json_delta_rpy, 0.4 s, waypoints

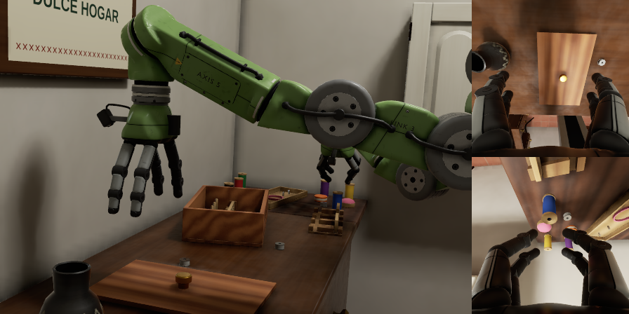R 434 -561 108, -2 -57 -82, 100 -4 0, 38, tips 18 -27 147, 18 27 147, -18 27 147, -18 -27 147. L 637 244 171, 0 0 -100, 0 -100 0, 126, tips 18 74 147, 18 -74 147, -18 -74 147, -18 74 147. Base. Camera 249 1006 359, 30 -94 -14, -95 -31 5

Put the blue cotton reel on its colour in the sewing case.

{"right": {"position": {"x": -1.8, "y": -4.7, "z": -37.5}, "rotation": {"roll": -0.3, "pitch": 0.1, "yaw": -0.5}, "thumb": {"thumb_x": 0.0, "thumb_y": -0.1, "thumb_z": 0.0}, "index": {"index_x": 0.0, "index_y": 0.1, "index_z": -0.1}, "middle": {"middle_x": 0.0, "middle_y": -0.2, "middle_z": 0.0}, "ring": {"ring_x": 0.0, "ring_y": -0.1, "ring_z": -0.1}}, "left": {"position": {"x": 0.1, "y": 0.2, "z": -0.1}}, "base": {"forward": 0.1, "left": 0.2, "turn_left": 0.0}}
